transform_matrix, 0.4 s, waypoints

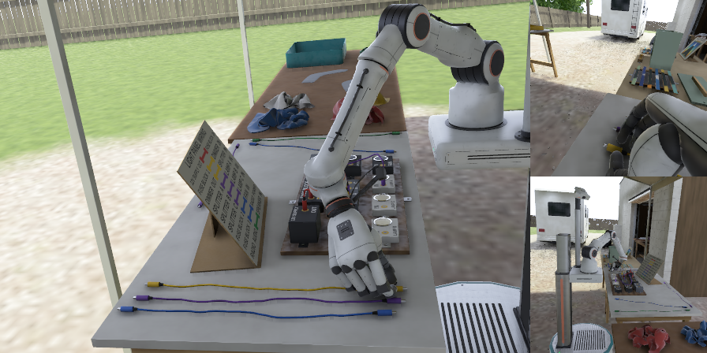R 312 622 3, -49 3 -87, 1 100 2, 5, tips 25 47 155, 26 86 156, 9 61 106, -14 57 94, -30 56 85. Base. Camera 318 1668 687, 21 -91 -36, -98 -18 -11
matrix: -0.874 0.010 -0.486 0.312 -0.003 1.000 0.026 0.622 0.486 0.024 -0.874 0.003; gripper: 0.005; thumb: 0.025 0.047 0.155; index: 0.026 0.086 0.156; middle: 0.009 0.061 0.106; ring: -0.014 0.057 0.094; little: -0.030 0.056 0.085
base: 0.000 0.000 0.000

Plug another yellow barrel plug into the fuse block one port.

matrix: -0.871 0.013 -0.490 0.311 0.011 1.000 0.008 0.620 0.490 0.002 -0.872 -0.003; gripper: 0.000; thumb: 0.025 0.052 0.153; index: 0.026 0.082 0.155; middle: 0.009 0.061 0.103; ring: -0.014 0.057 0.092; little: -0.030 0.056 0.082
